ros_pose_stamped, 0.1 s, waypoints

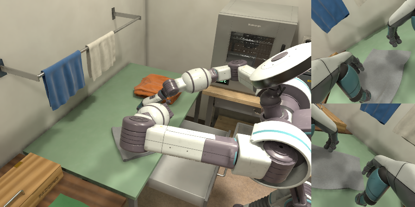R 771 -257 899, 8 3 -100, 95 31 8, 72, tips 21 11 153, 30 104 155, 6 104 155. L 720 -65 896, 7 2 -100, -98 -19 -7, 72, tips 21 -12 153, 30 -104 154, 6 -105 155. Base. Camera 171 953 1938, 34 -75 -57, -91 -42 1
right_pose: {position: {x: 0.7709, y: -0.2567, z: 0.8989}, orientation: {x: 0.587, y: 0.808, z: 0.034, w: 0.023}}
right_gripper: {position: 0.0722}
right_thumb: {thumb_x: 0.0211, thumb_y: 0.0115, thumb_z: 0.1533}
right_index: {index_x: 0.0297, index_y: 0.1041, index_z: 0.1549}
right_middle: {middle_x: 0.0057, middle_y: 0.1040, middle_z: 0.1546}
left_pose: {position: {x: 0.7201, y: -0.0646, z: 0.8958}, orientation: {x: -0.771, y: 0.636, z: -0.019, w: 0.030}}
left_gripper: {position: 0.0724}
left_thumb: {thumb_x: 0.0209, thumb_y: -0.0115, thumb_z: 0.1531}
left_index: {index_x: 0.0295, index_y: -0.1042, index_z: 0.1542}
left_middle: {middle_x: 0.0055, middle_y: -0.1046, middle_z: 0.1546}
base: {forward: 0.0000, left: 0.0000, turn_left: 0.000}

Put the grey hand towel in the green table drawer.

right_pose: {position: {x: 0.7624, y: -0.2386, z: 0.8989}, orientation: {x: 0.676, y: 0.736, z: 0.022, w: 0.019}}
right_gripper: {position: 0.0718}
right_thumb: {thumb_x: 0.0211, thumb_y: 0.0108, thumb_z: 0.1530}
right_index: {index_x: 0.0297, index_y: 0.1043, index_z: 0.1549}
right_middle: {middle_x: 0.0057, middle_y: 0.1048, middle_z: 0.1549}
left_pose: {position: {x: 0.7606, y: -0.0568, z: 0.8958}, orientation: {x: -0.671, y: 0.741, z: -0.020, w: 0.018}}
left_gripper: {position: 0.0716}
left_thumb: {thumb_x: 0.0210, thumb_y: -0.0116, thumb_z: 0.1531}
left_index: {index_x: 0.0293, index_y: -0.1041, index_z: 0.1543}
left_middle: {middle_x: 0.0055, middle_y: -0.1047, middle_z: 0.1545}
base: {forward: -0.0004, left: -0.0001, turn_left: 0.000}
